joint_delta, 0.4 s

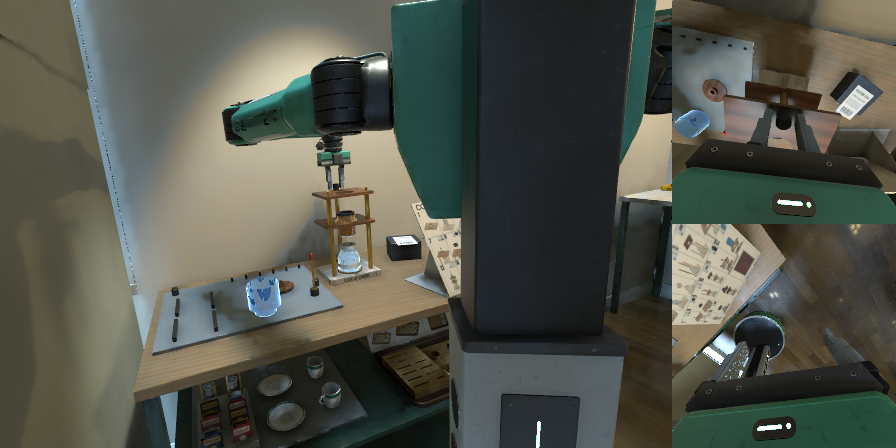R joints 124 69 -107 116 -73 98 -134, 480 -368 472, 0 0 -100, 0 -100 0, 110. L joints 88 52 -88 85 88 -90 63, 659 371 318, 0 0 -100, 51 -86 0, 33. Torso joints 741. Base. Camera -578 164 461, 96 17 -22, 16 -98 -7

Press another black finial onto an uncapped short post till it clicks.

R498501499501498498500500 L520500499501511483500503 T502 B500500500
